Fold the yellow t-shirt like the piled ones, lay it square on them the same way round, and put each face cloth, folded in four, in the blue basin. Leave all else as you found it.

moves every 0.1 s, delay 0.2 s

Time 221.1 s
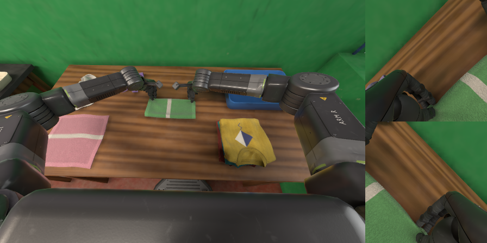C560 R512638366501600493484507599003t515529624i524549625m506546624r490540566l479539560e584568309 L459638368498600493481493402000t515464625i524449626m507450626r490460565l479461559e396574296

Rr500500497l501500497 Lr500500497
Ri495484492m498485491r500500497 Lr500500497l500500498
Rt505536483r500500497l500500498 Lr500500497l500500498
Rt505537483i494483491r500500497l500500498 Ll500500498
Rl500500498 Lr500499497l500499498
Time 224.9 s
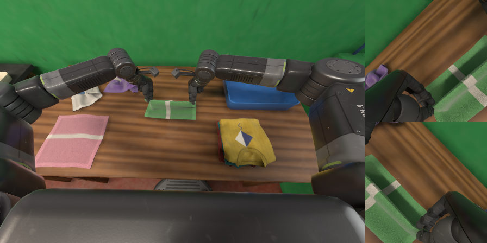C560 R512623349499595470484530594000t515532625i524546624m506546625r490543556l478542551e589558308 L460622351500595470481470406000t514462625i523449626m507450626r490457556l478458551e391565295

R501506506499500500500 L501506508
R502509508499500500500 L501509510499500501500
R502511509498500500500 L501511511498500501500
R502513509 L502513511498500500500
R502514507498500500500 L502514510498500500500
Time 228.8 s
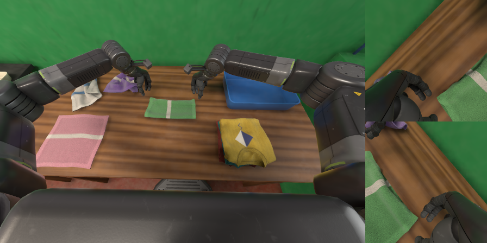C560 R520620358502597476463523590034t515522625i524571625m506571625r490540566l479539559e596558305 L452620362499597475475475406033t515477624i523429625m506429625r490459566l479461560e390564294

R511487494505484503500 L483485496504505499500
R511488492505484503500 L483487495504505499500
R511490490505485503500 L482489494505505499500
R510492488505485503500 L481490492505506498500
R510493487505485503500 L481492491505506498500
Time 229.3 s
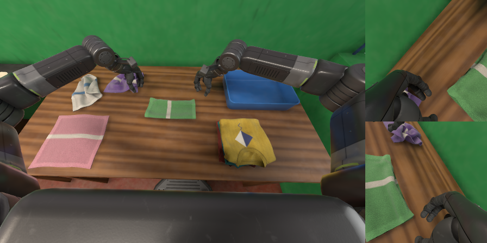C560 R525615356502599485439513578034t515522625i524571625m506571625r490540566l479539559e604557299 L444613361498598483466483407033t515477624i523429625m506429625r490459566l479461560e383562287

R510494486505486502500 L481494491504505499500
R509496486504487502500 L483495491504504499500
R507497488503490502500 L486497492503503500500
R505498490502493502500 L490498494502502500500
R503499494501496501500 L495499496
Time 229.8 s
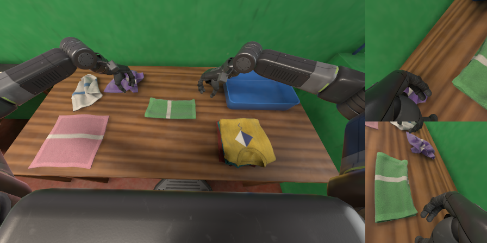C560 R529612350501600493422505562034t515522625i524571625m506571625r490540566l479539559e612558293 L435610358500600491458491410033t515477624i523429625m506429625r490459566l479461560e376561278

hold
hold
hold
hold
R495499499501498500500t500495500i500506501m500505500
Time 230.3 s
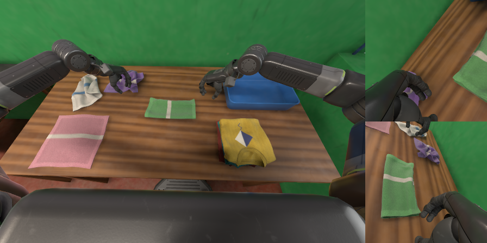C560 R530612349500600494419503558034t515522625i524571625m506571625r490540566l479539559e613558292 L432611357500600491457492410033t515477624i523429625m506429625r490459566l479461560e375561276

R488499498501496500500t500489500i500511501m500511500
R480500498501493500500t500488500i500512500m500512500e487499512
R474501499501491500500 Le500496501
R470503499501489500500
R467505498502488501500
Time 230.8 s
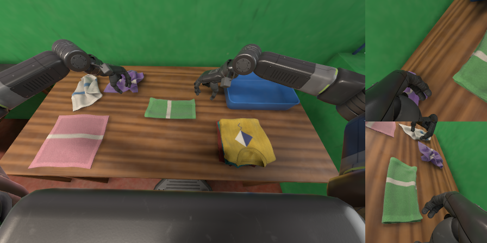C560 R523612349500600496414502551057t514511625i524583625m506583625r490540566l479539559e609558296 L433610357499600491457492410033t515477624i523429625m506429625r490459566l479461560e375560276

R468506498502488501500
R468507499502488501500
R469508499502487500500
R470510499502487500500
R471510499501488501500
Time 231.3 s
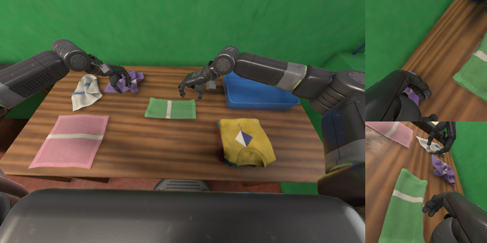C560 R507616348500600498405501532059t514510625i524584625m506584625r490540566l479539559e597562304 L433610357499600491457492410033t515477624i523429625m506429625r490459566l479461560e375559276

R472511499501489501500e474507511
R474513499501490500500
R475516500501491500500
R477518499500492500500
R480518499500493501500
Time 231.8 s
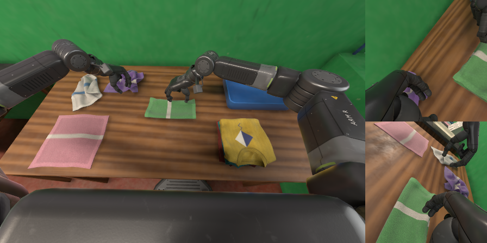C560 R493623348500600500401500513059t514510625i524584625m506584625r490540566l479539559e584567309 L433610356499600491457492410033t515477624i523429625m506429625r490459566l479461560e375559276

R485515499501495501500
R490511500501496500500
R495506499
hold
hold
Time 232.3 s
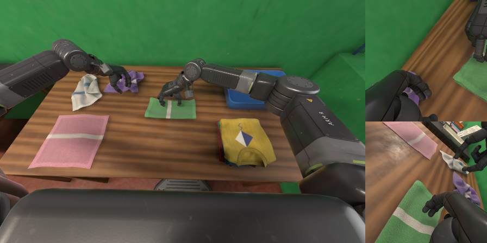C560 R485630348500600500400500505059t514510625i524584625m506584625r490540566l479539559e575572310 L433610356499600491457492410033t515477624i523429625m506429625r490459566l479461560e375559276

hold
R502501500
R501504500
R501509499
R501513499
R502515499
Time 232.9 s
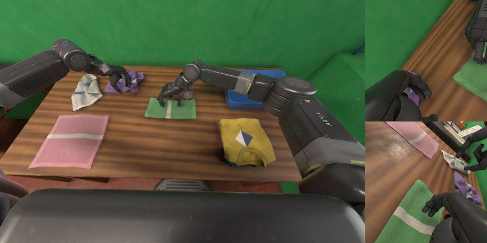C560 R485631349500600500400500505059t514510625i524584625m506584625r490540566l479539559e575572310 L433610356499600491457492410033t515477624i523429625m506429625r490459566l479461560e375559276

R501515499
R501511499
R501508499
Rt501500500
hold
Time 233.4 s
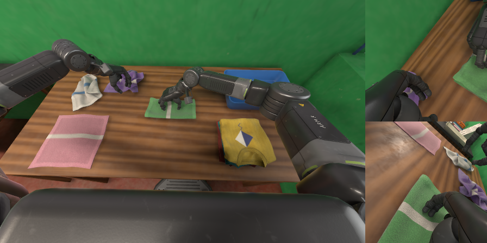C560 R485638349500600500400500505059t515510625i524583625m506583625r490540566l479539559e574576309 L433610356499600491457492410033t515477624i523429625m506429625r490459566l479461560e375559276

hold
Rt500503500i500497500m500498500
Rt500505500i500495500m500495500
Ri500495500
Ri500495500m500495500
Rt500505500i500495500m500495500
Ri500495500
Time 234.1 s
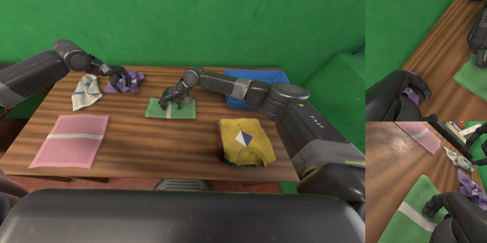C560 R485638349500600500400500505055t515511624i524580625m506580625r490540566l479539559e574577309 L433610357500600491457492410033t515477624i523429625m506429625r490459566l479461560e375560276

Rt500505500i500495500m500495500
Rt500505500i500495500m500496500
Ri500495500m500496500
Rt500505500i500495500m500496500
Rt500505500i500495500m500496500
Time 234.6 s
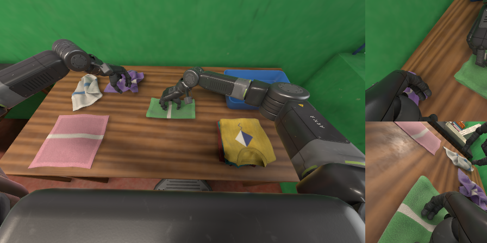C560 R485638349500600500400500505047t515513625i524574625m506575625r490540566l479539559e574576309 L433610357500600491457492410033t515477624i523429625m506429625r490459566l479461560e375560276

Rt501506500i500495500m500496501
Ri500495500m500496501
Rt501506500i500495500m500496500
Rt500506500i500495500m500495500
Rt500506500i500495500m500495500
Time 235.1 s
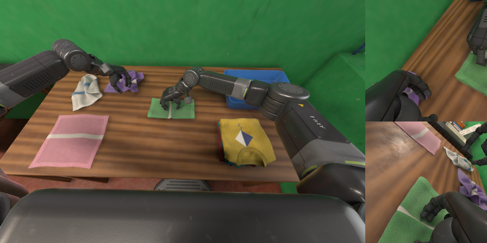C560 R485638349500600500400500505038t515516625i524569625m507569625r490540566l479539559e574576309 L433610357500600491457492410033t515477624i523429625m506429625r490459566l479461560e375560276

Rt500507500i500494500m500495500
Rt500507500i500494500m500495500
Rt500507500i500494500m500495500
Rt500508499i500494499m500495500
Rt501508499i500494499m500495500
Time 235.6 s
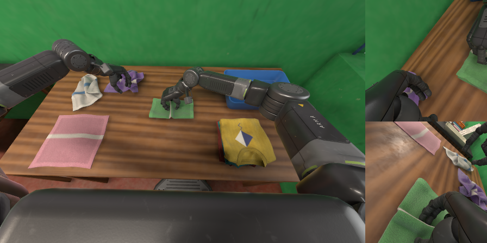C560 R485638349500600500400500505025t514522625i524561626m507563625r490540566l479539559e574576309 L433610357499600491457492410033t515477624i523429625m506429625r490459566l479461560e375560276

Rt501508499i499494500m500495500
Rm500495500
Rt500506500i500495500m500495500
Rt500507500i500493499m500495500
Rt500502500m500495500
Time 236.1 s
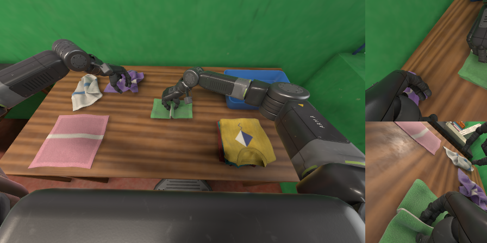C560 R485638349500600500400500505013t515527625i524554626m507556625r490540566l479539559e574576309 L433610357500600491457492410033t515477624i523429625m506429625r490459566l479461560e375560276

Ri499494498m499494499
Ri499498499m499493499
Rt501513497i498496499m499496498
Rt503526492i497490496m499491494r500500497l500500498
Rt504538485i495484493m498486491
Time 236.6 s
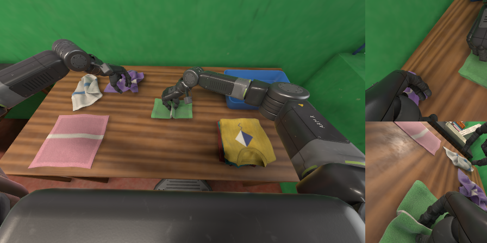C560 R485638349500600500400500505009t514526625i524550625m506551626r490540566l479539559e574576309 L433610357500600491457492410033t515477624i523429625m506429625r490459566l479461560e375560276

Rt505540483i494483492m498484490r500500497l501500497
Rt505539483r500500497
Rt505539483i493483492m497483491r500500497l501501498
Rt505540482m497483490r500500497l500500498
Rm497482490r500500497l500500498
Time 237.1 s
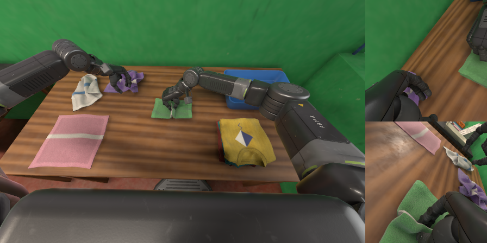C560 R485638349500600500400500505004t515530625i526548625m507551625r490540562l479540556e574576309 L433610357499600491457492410033t515477624i523429625m506429625r490459566l479461560e375560276

Ri492483492l500500498
Rr500501497l500501498
R502501498t505541482l500501498
R502497498
R502490498r499501498l500501499e502493502
